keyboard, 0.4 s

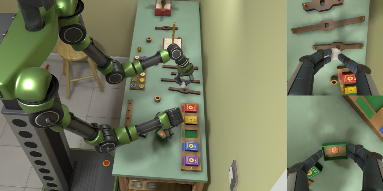R 95 1465 940, 0 100 0, 66 0 -75, 58, tips 0 -37 145, 12 38 147, -12 38 147. L 231 1417 1257, 0 100 0, 95 0 -32, 15, tips 0 15 145, 12 -16 147, -12 -17 147. Base. Camera 2259, 0 77 63, 100 0 0

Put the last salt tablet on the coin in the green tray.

R> f5 x15 L> x15
